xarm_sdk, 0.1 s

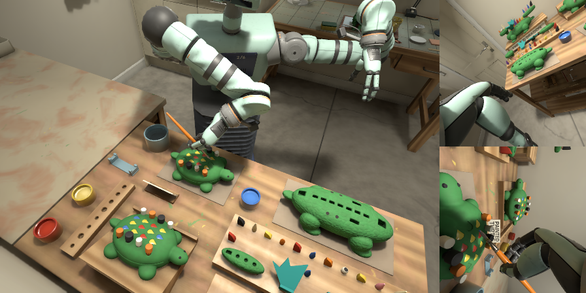R 536 -140 133, -39 -66 -64, 87 -50 0, 8, tips 13 27 105, 20 47 105, 5 48 105. L 411 359 206, 0 0 -100, -100 0 0, 81, tips 13 10 103, 18 -89 104, 3 -90 105. Base. Camera 1004 -112 632, -67 6 -74, 7 100 2
right.set_servo_cartesian([535.8, -140.5, 132.8, -179.7, 50.0, 60.2])
right.set_gripper_position(82)
right.move_thumb(12.9, 27.2, 105.0)
right.move_index(20.0, 47.4, 105.4)
right.move_middle(5.5, 47.8, 105.2)
left.set_servo_cartesian([410.8, 358.8, 206.4, 179.9, 0.0, -90.0])
left.set_gripper_position(850)
left.move_thumb(12.8, 10.3, 103.3)
left.move_index(17.8, -89.0, 104.3)
left.move_middle(3.4, -89.5, 105.3)
base.move(0.0, 0.0, 0.0)

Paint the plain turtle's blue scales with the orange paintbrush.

right.set_servo_cartesian([535.7, -140.1, 127.4, -179.7, 50.0, 60.3])
right.set_gripper_position(0)
right.move_thumb(13.7, 30.9, 104.5)
right.move_index(20.2, 45.3, 104.9)
right.move_middle(5.4, 46.5, 104.6)
left.set_servo_cartesian([410.6, 358.9, 206.4, 179.8, 0.0, -90.0])
base.move(0.0, 0.1, 0.0)
